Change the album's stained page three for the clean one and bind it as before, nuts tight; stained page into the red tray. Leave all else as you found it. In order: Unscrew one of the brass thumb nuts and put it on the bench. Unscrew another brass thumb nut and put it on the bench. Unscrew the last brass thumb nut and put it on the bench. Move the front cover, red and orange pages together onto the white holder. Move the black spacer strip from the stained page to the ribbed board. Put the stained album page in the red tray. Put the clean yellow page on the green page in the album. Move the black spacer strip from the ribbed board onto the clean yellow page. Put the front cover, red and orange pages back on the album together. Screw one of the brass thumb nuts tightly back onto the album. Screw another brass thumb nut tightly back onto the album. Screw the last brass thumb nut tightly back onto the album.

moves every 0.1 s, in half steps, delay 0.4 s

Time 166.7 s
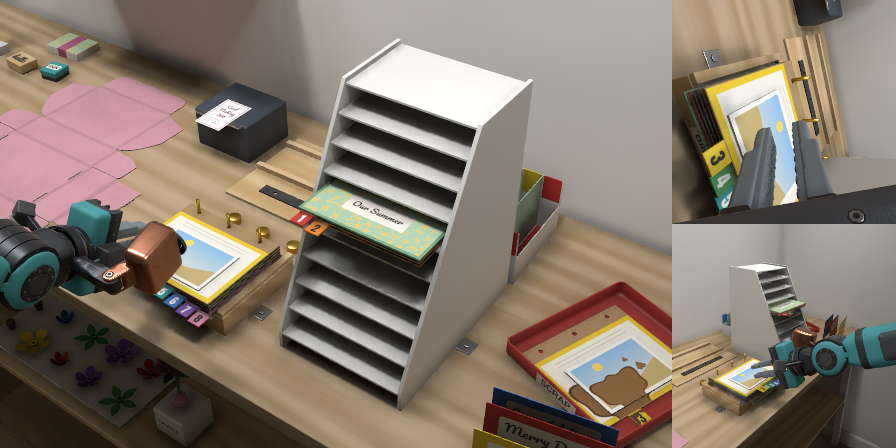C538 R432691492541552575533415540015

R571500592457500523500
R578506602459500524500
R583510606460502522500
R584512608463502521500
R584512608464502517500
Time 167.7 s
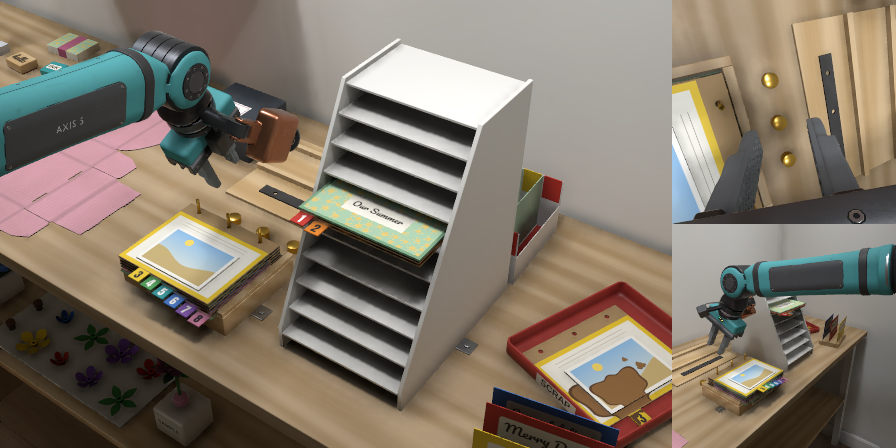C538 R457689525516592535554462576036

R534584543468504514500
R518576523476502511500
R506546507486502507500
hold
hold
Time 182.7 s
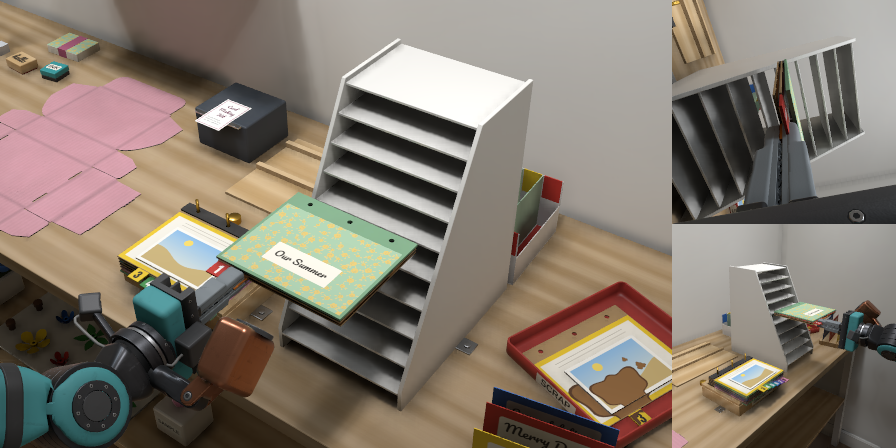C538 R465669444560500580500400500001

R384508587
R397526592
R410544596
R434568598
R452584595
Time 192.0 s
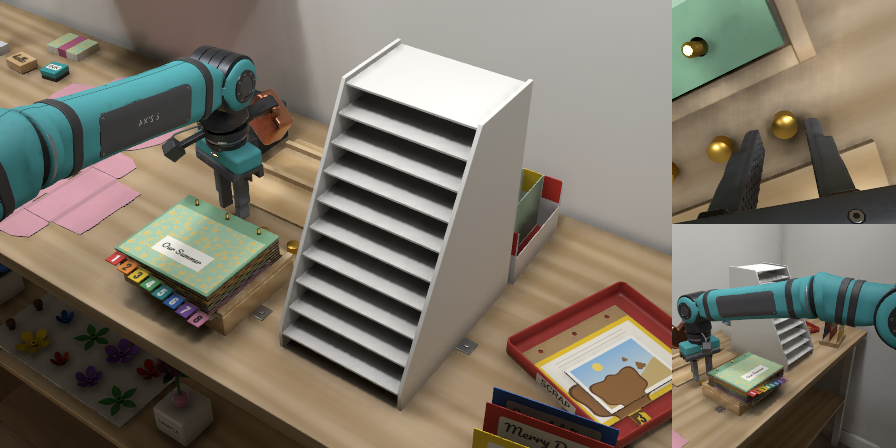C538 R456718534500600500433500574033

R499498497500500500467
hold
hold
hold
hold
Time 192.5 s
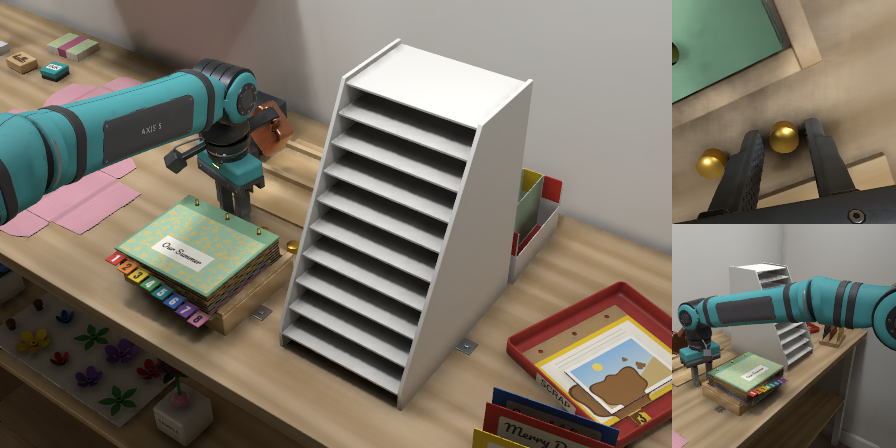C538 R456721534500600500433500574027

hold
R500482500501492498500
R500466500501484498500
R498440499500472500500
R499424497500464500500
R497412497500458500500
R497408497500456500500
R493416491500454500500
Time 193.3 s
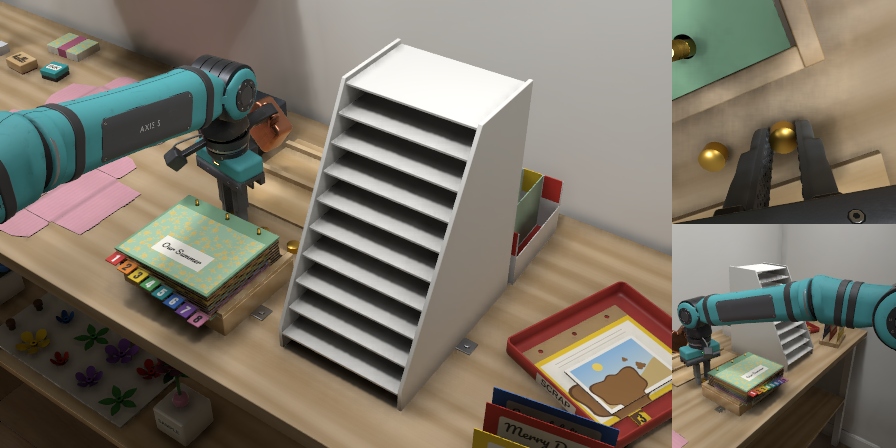C538 R456717534500600500428500570019

R487428484500454500500
R478446471500454500500
R469460460500454500500
R464476452500456500500
R463488449500460500500
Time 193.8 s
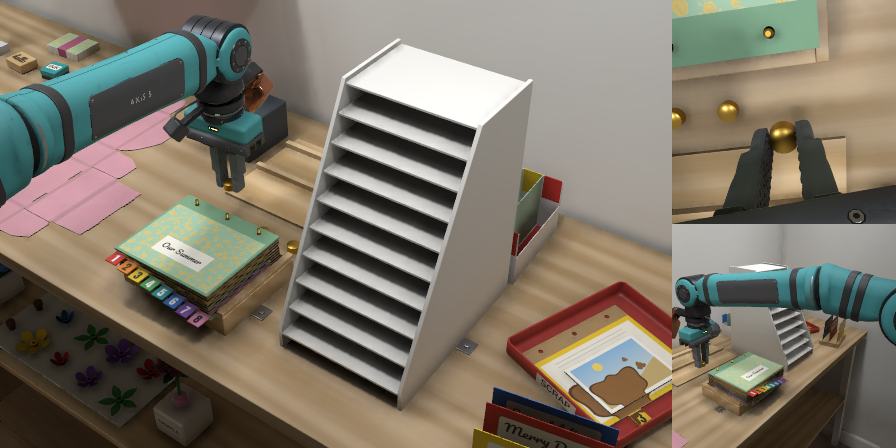C538 R455701533500600500411500545019

R469496456500468500500
R475498467499478502500
R486498481
hold
R497498497500498500500
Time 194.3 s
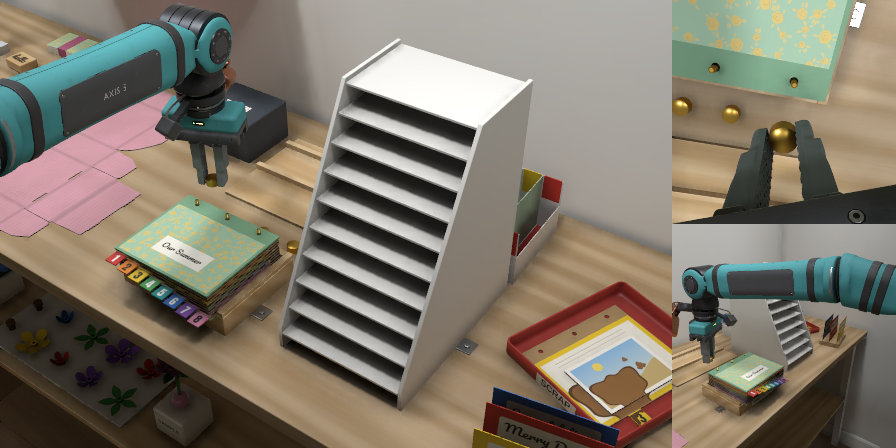C538 R450696525501600500402500519019

hold
hold
hold
hold
R490502487
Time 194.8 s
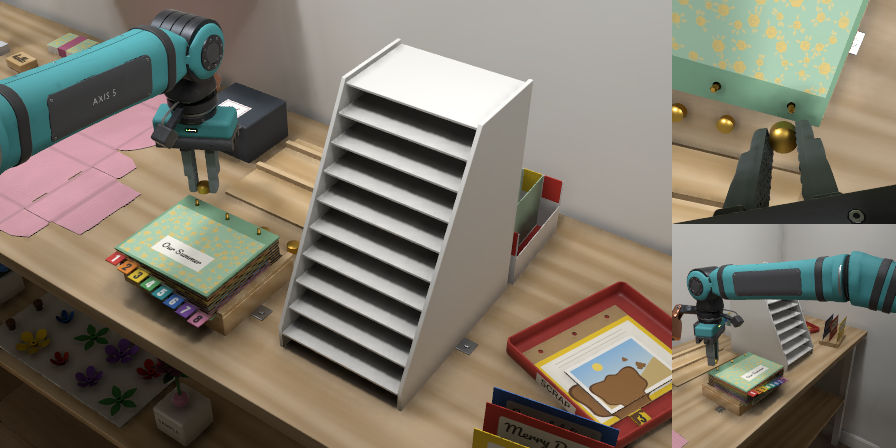C538 R448696522500600500401500512019

R482506477
R481514474
R486516481500508500500
R495514491500546500500
R499508497500592500500
R501502498500628500500
R499500497501646498500
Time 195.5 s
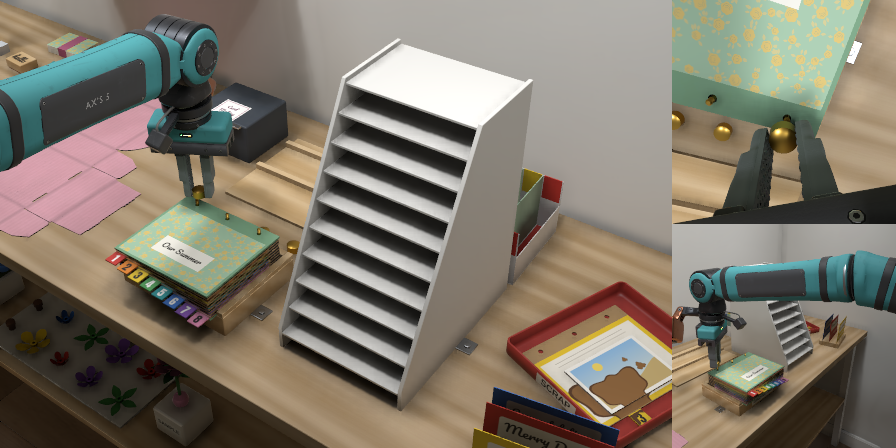C538 R445698519500600500401500512019

R498500499501650498500
R498498499501652498500
R498498499500652500500
R498498499500652500500
R498498499500652500500
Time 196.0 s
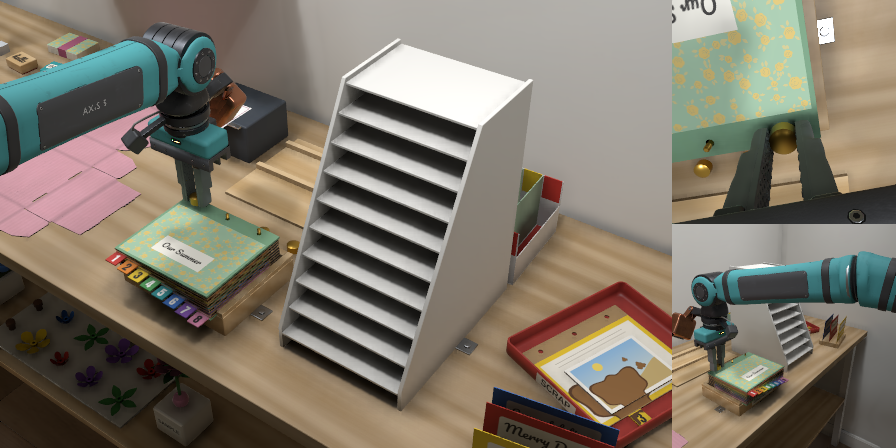C538 R445699519500600500430500572019

R498498499500652500500
R498498499500652500500
R498498499500652500500
R500498500500652500500
R500498500500652500500
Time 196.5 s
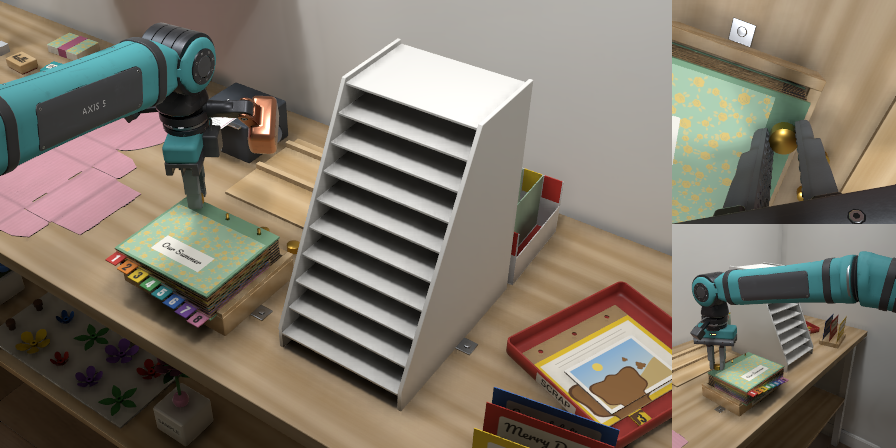C538 R445699519500600500517500599019

R500498500500652500500
R498498499500644500500
R498498499500604500500
R498498499500560500500
hold
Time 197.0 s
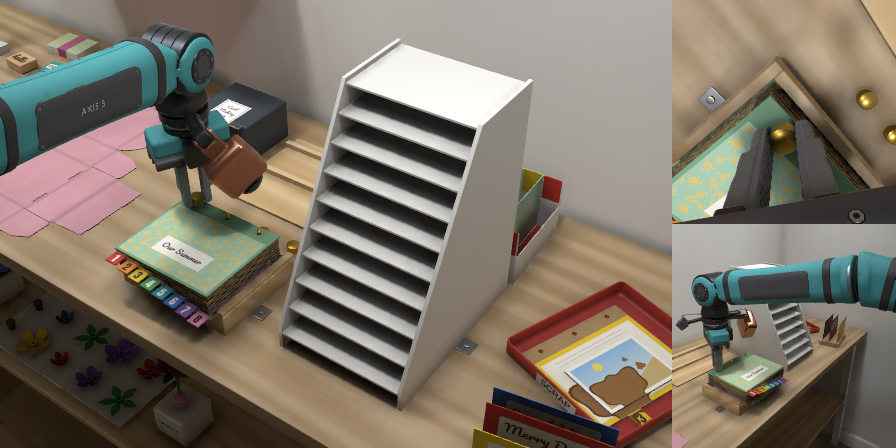C538 R445699519500600500597500525019

hold
hold
hold
R500498500500454500510
R500498500500406500507
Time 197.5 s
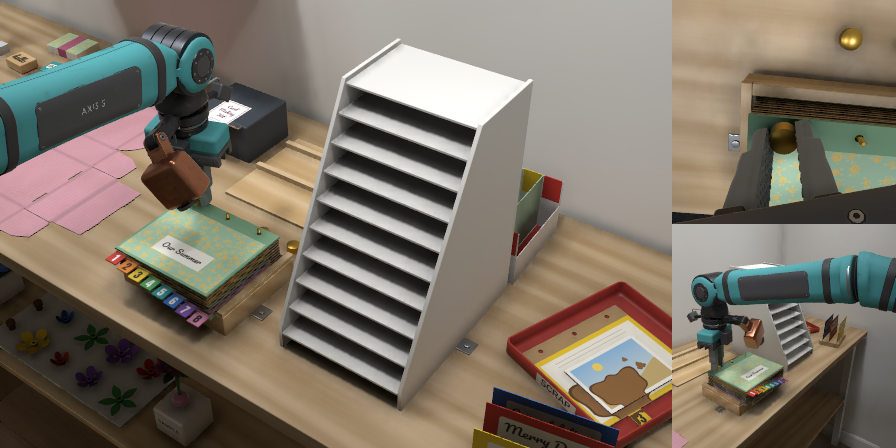C538 R445699519500600500595500469019

R500498500500366500500
R499498497500352500500
R499496497500350500500
R499496497500348500500
R499496497500348500500
R498498499500348500500
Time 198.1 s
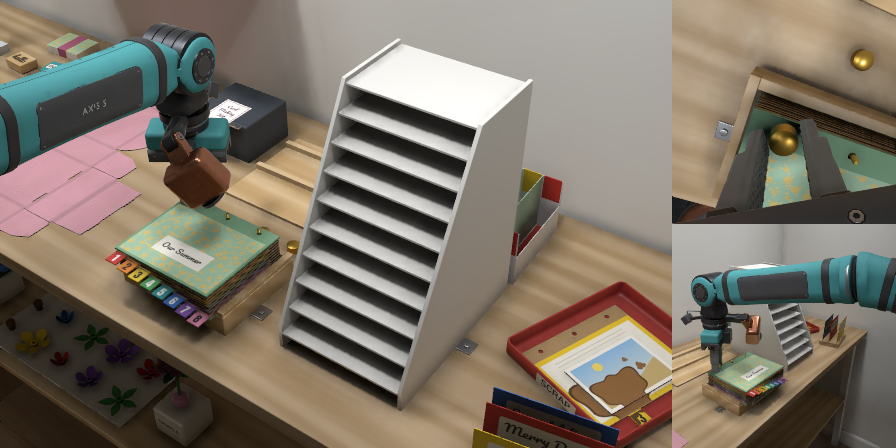C538 R445700519500600500600500505026

R498498499500348500500
R498498499502348501500
R499496497502348501500
R499496497502348501500
R499496497500348500500
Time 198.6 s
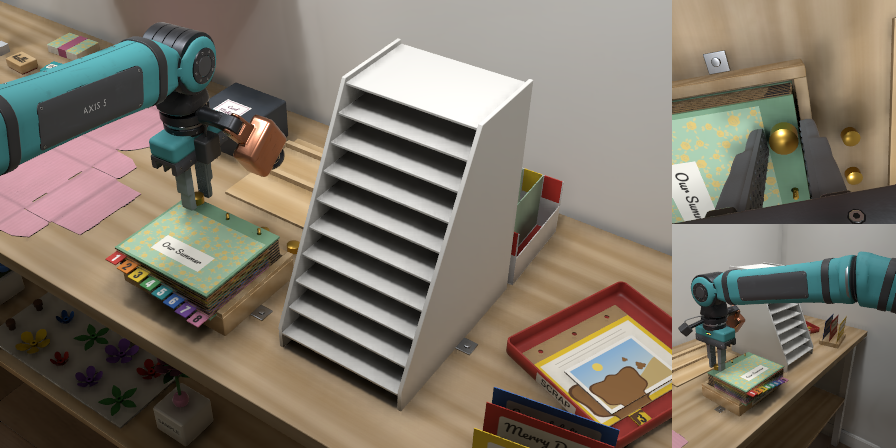C538 R445699519500600500546500589026

R499498497500348500500
R499498497500348500500
R499498497502348501500
R498496499502348501500
R500496500500348500500
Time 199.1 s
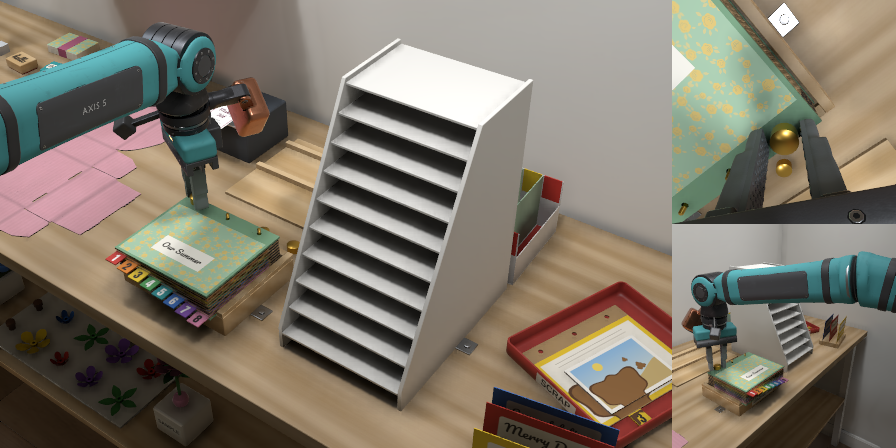C538 R445699519500600500446500584026

R500496500500348500500
R501498498500348500500
R499498497499348502500
R499498497499348502500
R498498499499348502500
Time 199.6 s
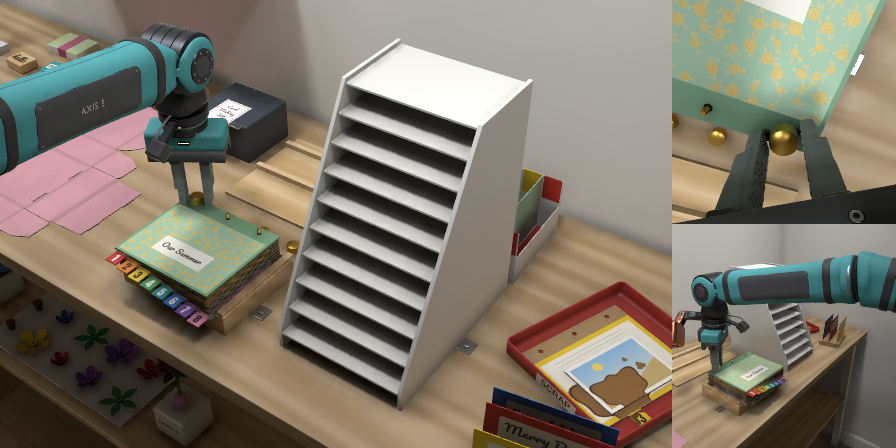C538 R445699519501600500401501485026

R498498499500348500500
R498496499500348500500
R499496497500364500500
R499496497498442499500
R501498498498532499474
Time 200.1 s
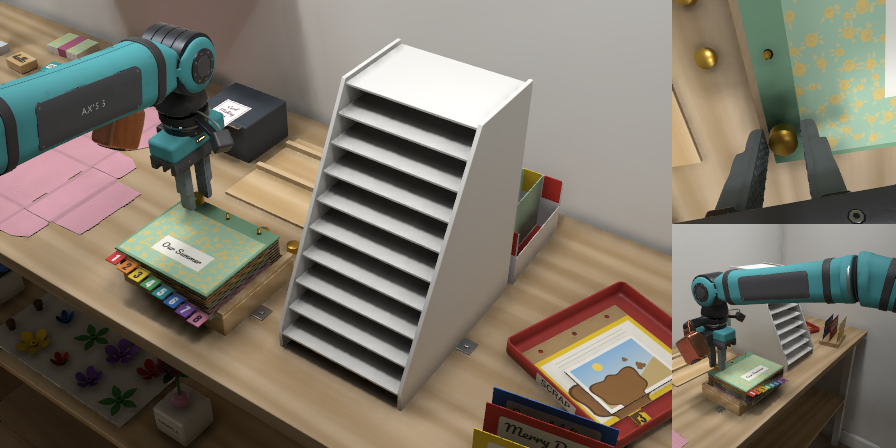C538 R445699519500600500454500411026

R498498499500606500500
R498498499500640500500
R498498499500650500500
R498498499500652500500
R498498499501652498500
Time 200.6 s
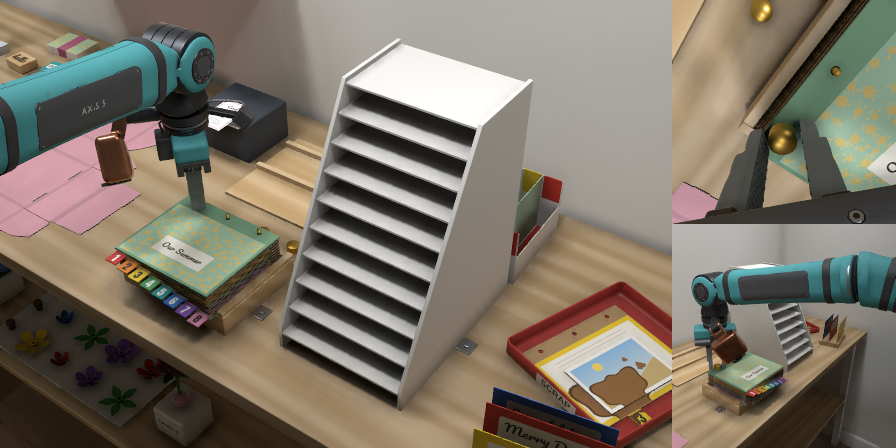C538 R445699519500600500519500402025

R498498499501652498500
R499498497501652498500
R499498497501652498500
R499498497501652498500
R499498497501652498500
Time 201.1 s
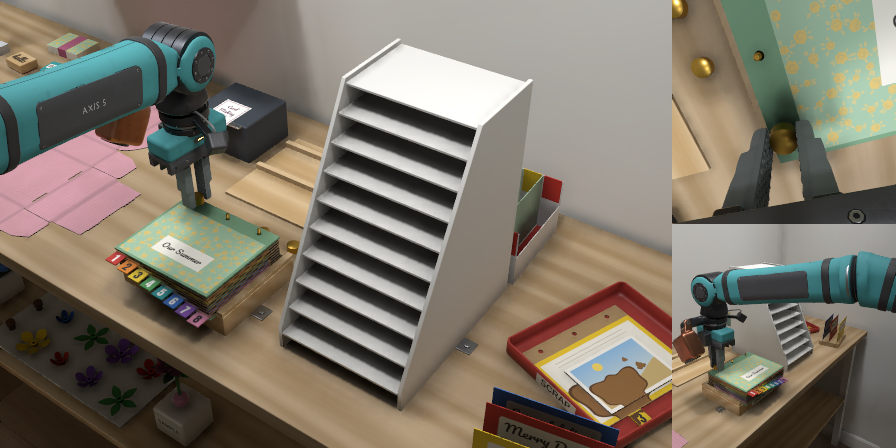C538 R445699519500600500421500438020

R498498499501652498500
R498498499501652498500
R498498499501652498500
R498498499501652498500
R498498499499652497500
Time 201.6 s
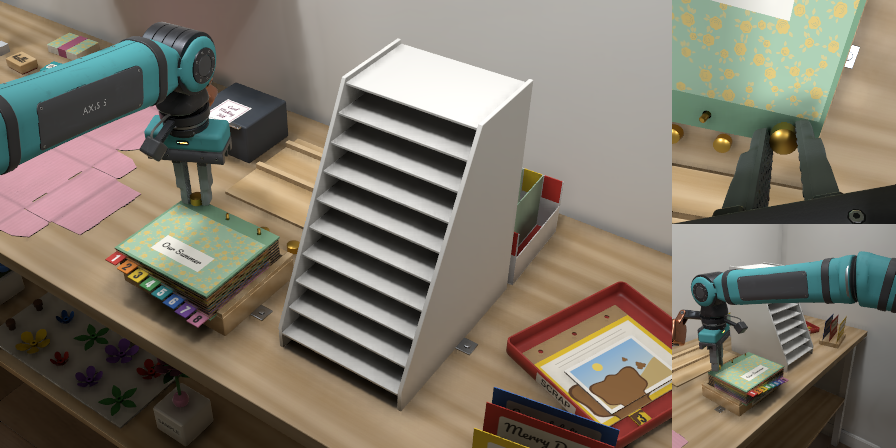C538 R445699519500600500404500527020

R499498497498652499500
R498498499500652500500
R498498499500652500500
R498498499500652500500
R498498499500652500500
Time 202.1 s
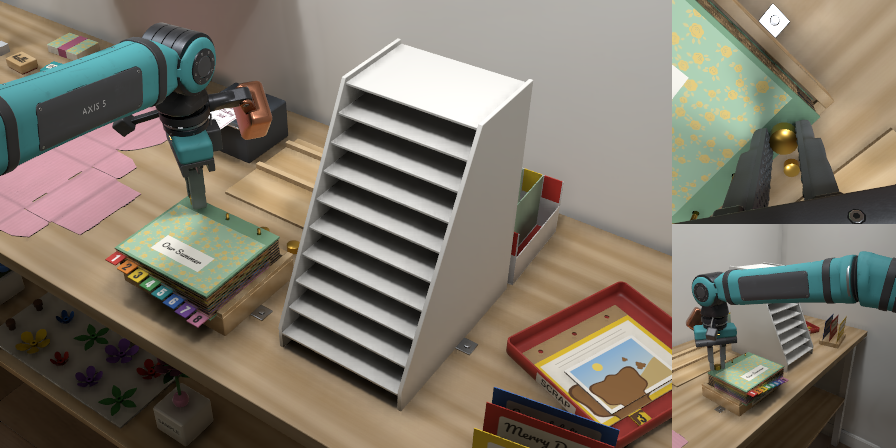C538 R445699519500600500475500597020

R498498499500652500500
R498498499500652500500
R498498499500652500500
R498498499500644500500
R498498499500606500500
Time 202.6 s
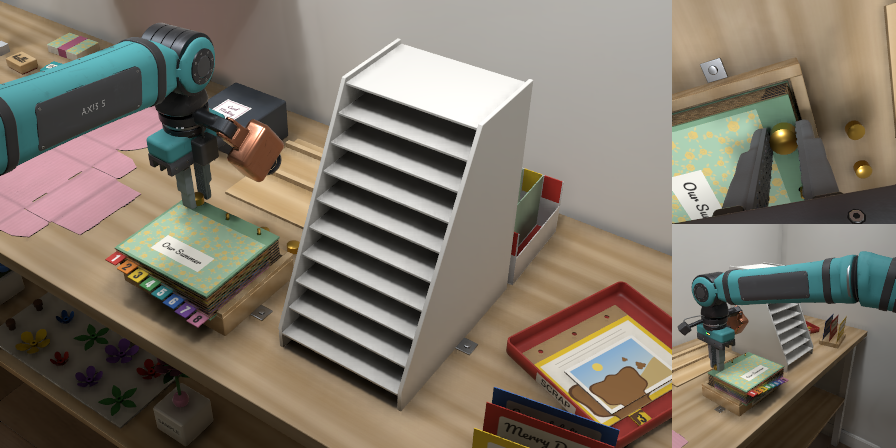C538 R445699519500600500571499570020

R500498500500560500500
hold
R501498498500506500500
hold
R499498497
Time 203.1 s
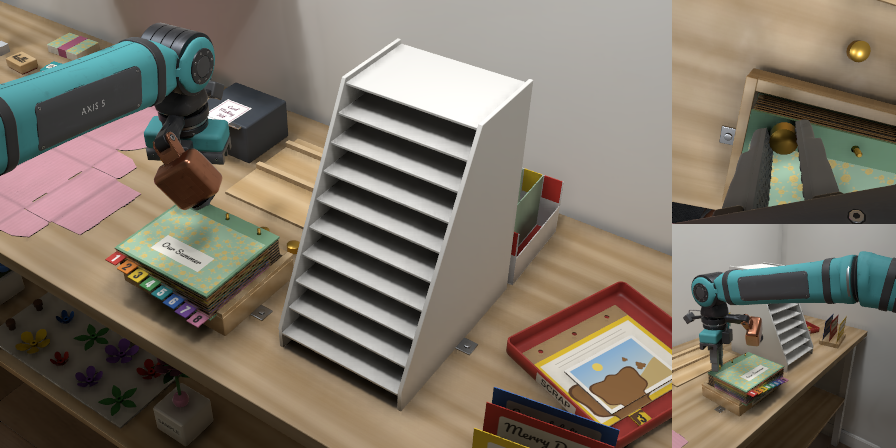C538 R445699519500600500598500478020

R499498497500476500510
R499498497500430500506
R498498499500388500500
R498496499500360500500
R498496499500352500500
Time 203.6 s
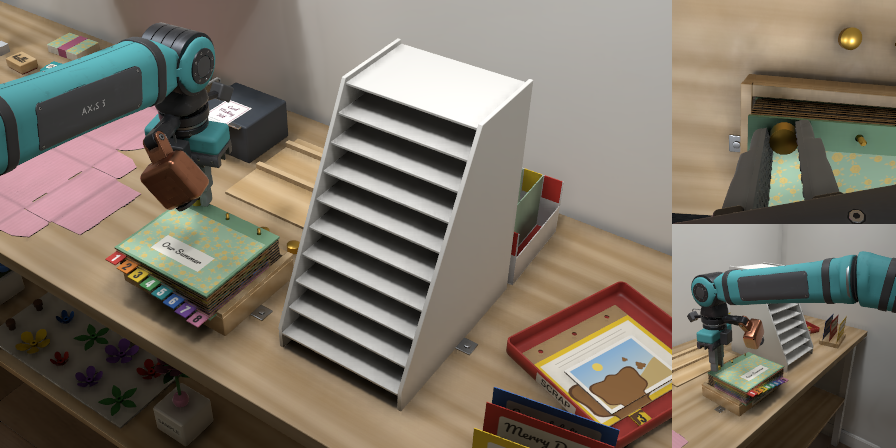C538 R445699519500600500595500469020

R499496497500348500500
R499498497500348500500
R499498497500348500500
R498498499500348500500
R498498499500348500500
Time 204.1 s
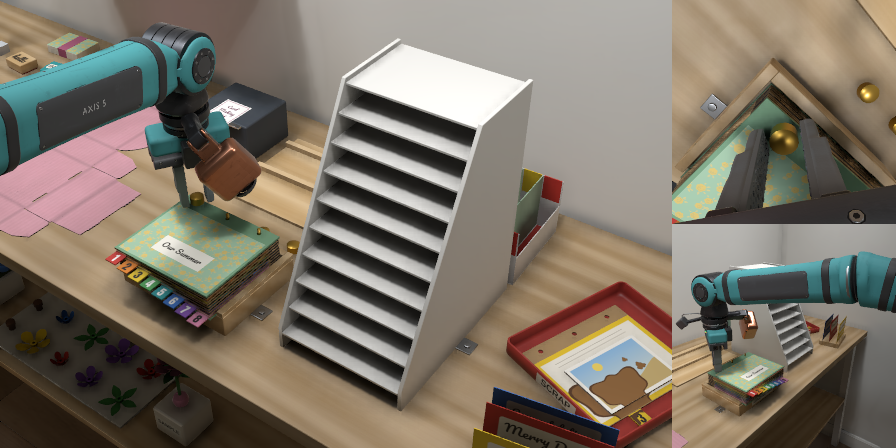C538 R445699519500600500589500545026

R498498499502348501500
R501498498502348501500
R501496498502348501500
R501496498500348500500
R499496497500348500500
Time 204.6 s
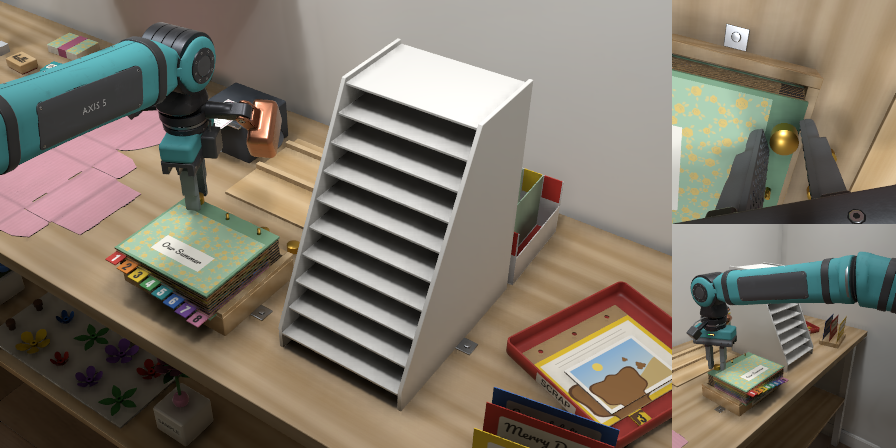C538 R445700519500600499506501600026

R498498499500348500500
R499498497502348501500
R498498499502348501500
R499496497499348502500
R498496499500348500500
